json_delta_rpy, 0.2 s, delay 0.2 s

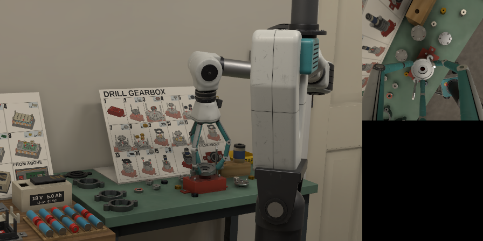R 278 -409 71, 1 -17 -99, -75 65 -12, 60, tips 0 -36 198, 31 18 199, -32 19 199. Base. Camera -153 1188 500, 30 -94 -18, -95 -31 4

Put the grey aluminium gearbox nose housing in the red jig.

{"arm": {"position": {"x": 0.8, "y": 1.6, "z": -1.1}, "rotation": {"roll": 1.9, "pitch": 0.2, "yaw": 0.4}, "grip": 0.26}}
